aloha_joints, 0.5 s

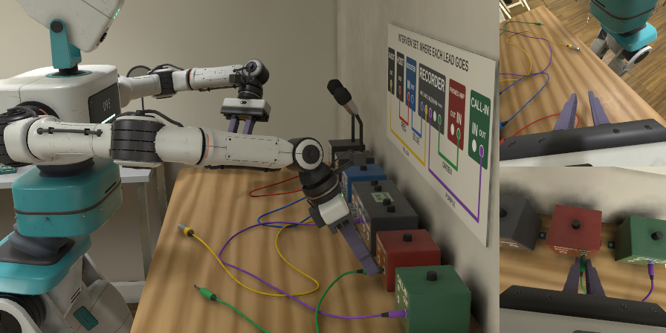R joints 96 30 -110 62 -91 51 29, 714 -233 44, 48 6 -87, 12 -99 -1, 13. L joints 71 76 -65 95 -56 97 -88, 375 317 114, -21 -58 -79, -94 34 0, 29. Torso joints 282. Base. Camera 653 -1471 598, -12 95 -27, 99 12 -4
[1.240, 1.323, -1.142, 1.650, -0.973, 1.690, -1.533, 0.22, 1.677, 0.519, -1.925, 1.082, -1.581, 0.894, 0.507, 0.10, 0.282, 0.000, 0.000, 0.000]

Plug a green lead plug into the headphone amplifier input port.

[1.241, 1.323, -1.142, 1.649, -0.972, 1.691, -1.533, 0.22, 1.678, 0.530, -1.931, 1.104, -1.616, 0.860, 0.541, 0.00, 0.282, 0.000, 0.000, 0.001]
